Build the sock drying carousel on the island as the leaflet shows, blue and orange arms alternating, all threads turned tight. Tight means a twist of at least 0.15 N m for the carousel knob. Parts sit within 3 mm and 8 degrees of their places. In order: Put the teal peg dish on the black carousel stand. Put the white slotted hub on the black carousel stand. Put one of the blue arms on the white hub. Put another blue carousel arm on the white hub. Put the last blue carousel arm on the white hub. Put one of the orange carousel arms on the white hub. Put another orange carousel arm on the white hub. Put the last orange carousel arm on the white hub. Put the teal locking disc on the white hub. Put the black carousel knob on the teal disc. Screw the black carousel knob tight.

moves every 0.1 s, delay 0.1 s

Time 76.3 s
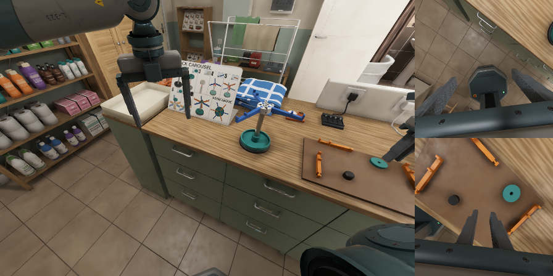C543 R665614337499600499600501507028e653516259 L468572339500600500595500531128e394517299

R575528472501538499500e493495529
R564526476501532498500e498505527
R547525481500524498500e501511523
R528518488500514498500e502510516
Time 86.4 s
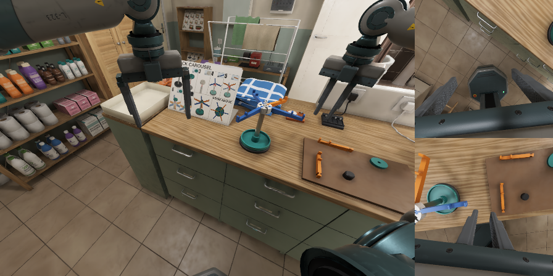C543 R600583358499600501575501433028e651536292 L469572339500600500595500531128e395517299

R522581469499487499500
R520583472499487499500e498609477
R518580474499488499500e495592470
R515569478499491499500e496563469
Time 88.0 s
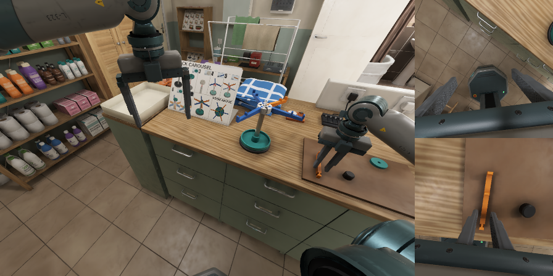C543 R613633343500600500588500453028e656588274 L469572339500600500595500531128e395517299

hold
hold
R499500499500500500472
hold
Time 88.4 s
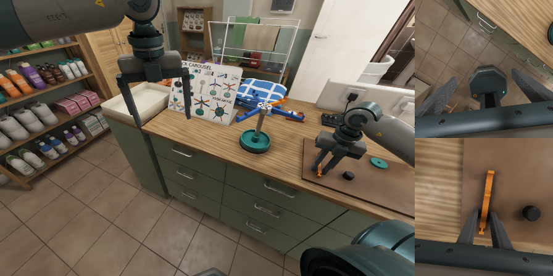C543 R613637343500600500588500453028e657587272 L469572339500600500595500531128e395518299

hold
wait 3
R500485499e502491503
R498471500500503500500e504478507
R487453506500518500500e504460520
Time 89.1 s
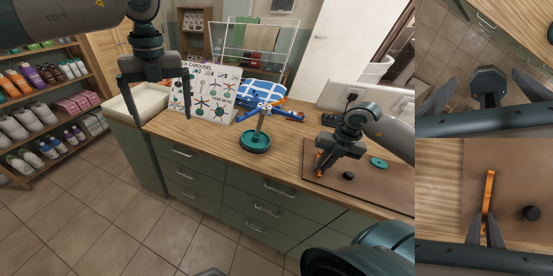C543 R613637343500600500588500453011e657586273 L469572339500600500595500531128e395518299

R474443513500535500500
R464443519500549500500
R458447522500557500500
R456452523500562500500
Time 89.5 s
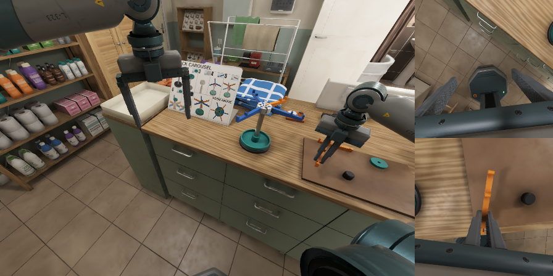C543 R607621347501600500571500430011e657572281 L468572339500600500595500531128e394517299

R455453523500565501500
R453453524501567501500
R452452525501569501500
R450451526501570501500e463426537
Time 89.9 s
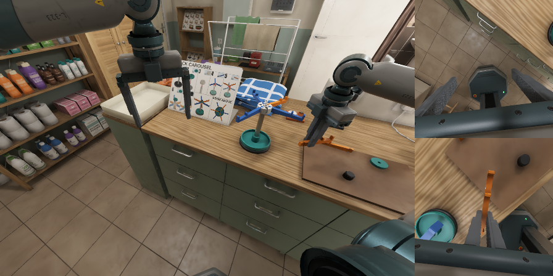C543 R594607354501600499511499401011e652547294 L469572339500600500595500531128e395517299

R449451527501572500500e458429535
R447453528501573500500e453434534
R444459530501574500500e447437534
R442467531501573500500e443443533
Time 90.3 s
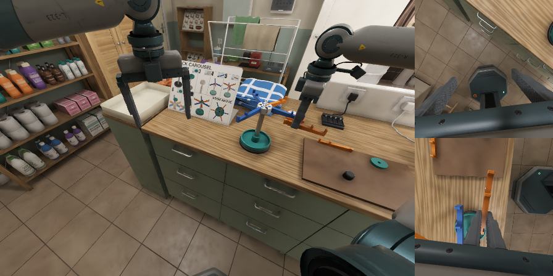C543 R578592362501600499439500421011e640524305 L469572339500600500595500531128e395517299

R449481527501562500500
R459495521501548500500
R475502513502530501500
R487503506
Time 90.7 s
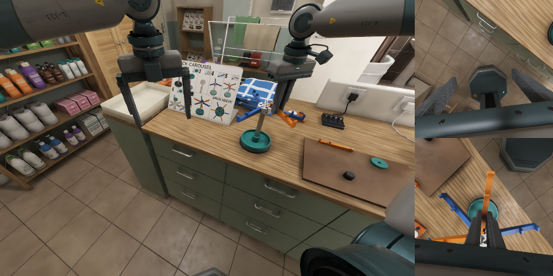C543 R562584371501600499402501479011e624508314 L469572339500600500595500531128e395517299

hold
R498499499500502500500
hold
hold
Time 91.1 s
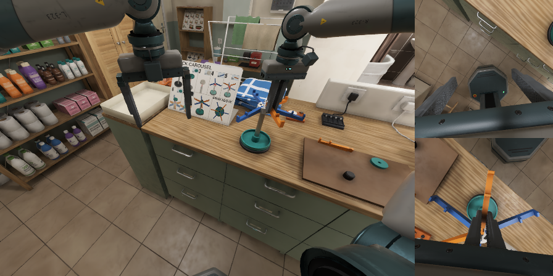C543 R559585373500600500400500493011e621507315 L469572339500600500595500531128e395517299

R499500499
R500501499
R501504499
R500505499
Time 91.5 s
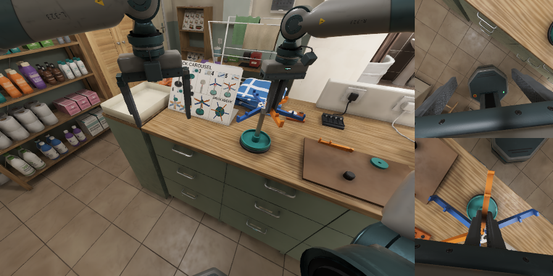C543 R559585373500600500400500493011e621506316 L469572339500600500595500531128e395517299

R500505499
hold
hold
hold
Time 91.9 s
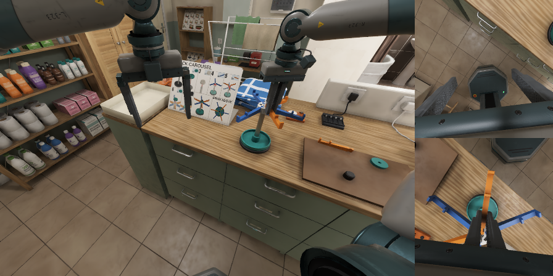C543 R559587373500600500400500493011e621507316 L469572339500600500595500531128e395517299

hold
R499502498
R499505498
R499509499
R499511499
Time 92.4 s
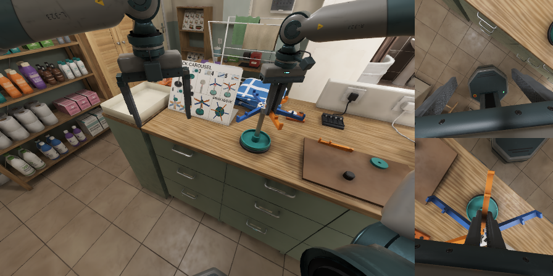C543 R559588373500600500400500493011e621507316 L469572339500600500595500531128e395517299

R499509499
hold
hold
hold
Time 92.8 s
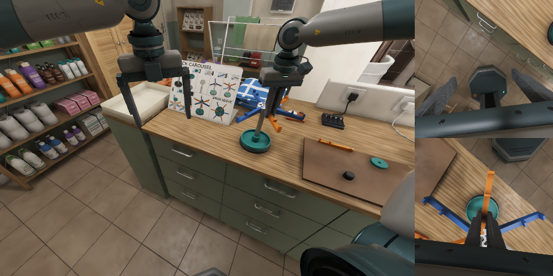C543 R559591374500600500400500493011e621508317 L469572339500600500595500531128e395517299

R500500499500500500514
hold
hold
R499498498
hold
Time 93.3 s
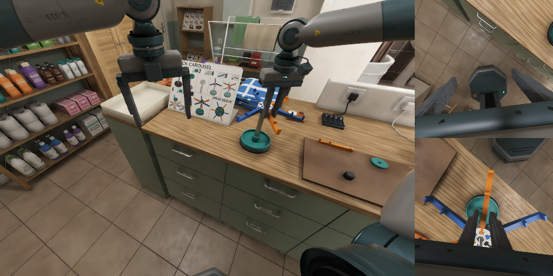C543 R559592374500600500400500493025e621508317 L469572339500600500595500531128e395517299

hold
hold
hold
R499486499
R502472499500502500503
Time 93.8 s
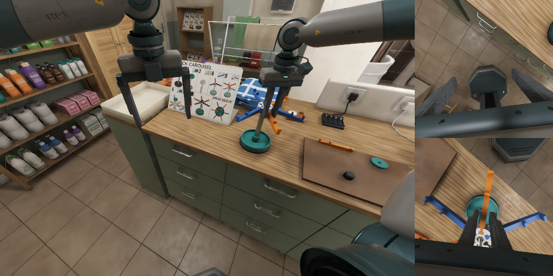C543 R559591373500600500400500493025e621508317 L469572339500600500595500531128e395517299

R517460498501510500500e508493487
R537458498500520500500e518497479
R559468498500532500500e530507473
R576482498500541500500e536515470
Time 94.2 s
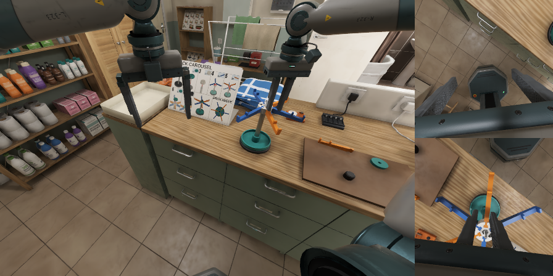C543 R563582373500600500400500501028e624506313 L469572339500600500595500531128e395517299

R585497498500547500500e539523469
R588509499500551499500e538529471
R585522498500552499500e536535474
R582534498499552499500e533540478
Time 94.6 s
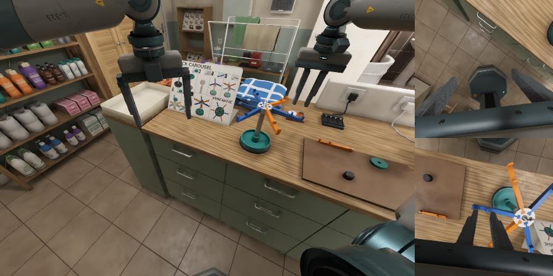C543 R588579374499600500411499546028e636513303 L469572339500600500595500531128e395517299

R578544498499552499500e530544481
R575551498499551499500e527547483
R573555498500551498500e524549484
R572557498500550498500e521551486
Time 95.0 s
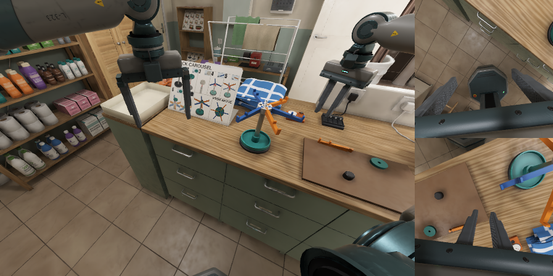C543 R613590374498600500450499586028e647527296 L469572339500600500595500531128e395517299

R572557498500550498500e517551489
R572557498500550499500
R571557498500550499500
R568555498500548499500
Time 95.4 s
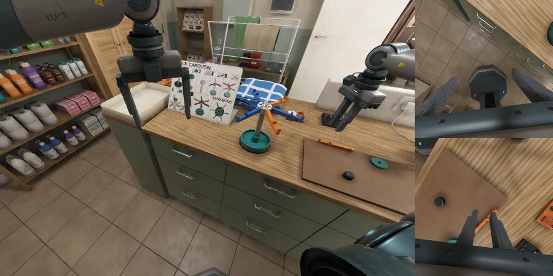C543 R635608375499600500501500600028e653544291 L468572339500600500595500531128e394517299

R555549497500539498500
R540539497500528498500
R523525497500516498500
hold
